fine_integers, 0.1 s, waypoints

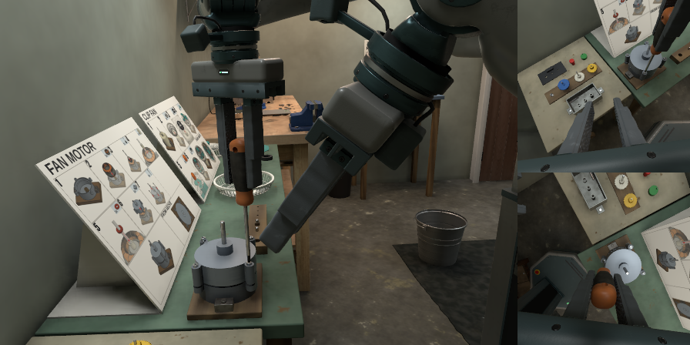R 536 36 228, 0 0 -100, 68 -73 0, 32. L 520 221 229, 45 -36 -82, -62 -78 0, 35. Base. Camera 603 570 403, -16 -94 -30, -98 18 -5
53614,3605,22831,29222,11437,11,3205,51959,22135,22938,26642,-9321,8348,3493,0,0,0

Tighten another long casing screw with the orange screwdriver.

53577,3594,22571,31057,4434,-21,2211,51976,22160,22954,26539,-9326,8366,3493,-67,66,8
